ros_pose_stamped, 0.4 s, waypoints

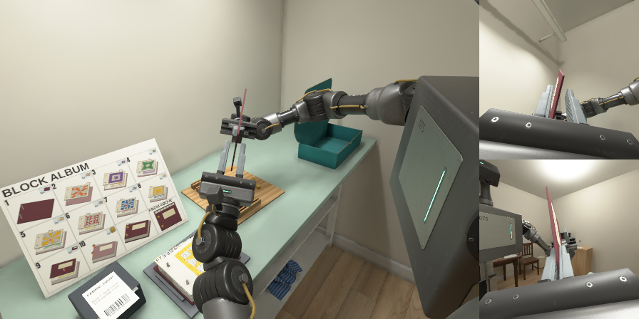R 533 -185 318, -30 91 28, 94 25 21, 4. L 486 -26 354, 7 -79 61, -95 -24 -21, 24. Base. Camera 299 459 620, 30 -82 -50, -95 -32 -5
right_pose: {position: {x: 0.5333, y: -0.1847, z: 0.3184}, orientation: {x: -0.294, y: -0.522, z: -0.538, w: 0.593}}
right_gripper: {position: 0.0038}
left_pose: {position: {x: 0.4856, y: -0.0261, z: 0.3537}, orientation: {x: 0.284, y: -0.342, z: 0.735, w: 0.512}}
left_gripper: {position: 0.0240}
base: {forward: 0.0000, left: 0.0000, turn_left: 0.000}

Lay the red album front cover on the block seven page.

right_pose: {position: {x: 0.5333, y: -0.1848, z: 0.3185}, orientation: {x: -0.293, y: -0.521, z: -0.538, w: 0.594}}
right_gripper: {position: 0.0000}
left_pose: {position: {x: 0.4881, y: -0.0489, z: 0.3690}, orientation: {x: 0.281, y: -0.342, z: 0.737, w: 0.511}}
base: {forward: 0.0000, left: 0.0000, turn_left: 0.001}
